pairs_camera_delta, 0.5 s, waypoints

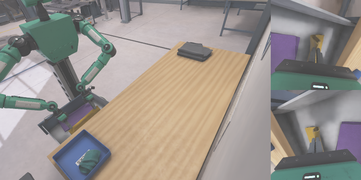R -492 280 1120, 47 80 38, -64 2 77, 3. L -344 148 1242, 43 84 33, 65 -3 -76, 4. Base. Camera 1646, -10 -74 -67

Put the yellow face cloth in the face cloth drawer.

R: position x=-23 y=+10 z=+38 rotation rx=+2.4 ry=-2.9 rz=+3.7 grip=+2 | L: position x=-22 y=+12 z=+37 rotation rx=+4.1 ry=-2.8 rz=+2.0 grip=-1
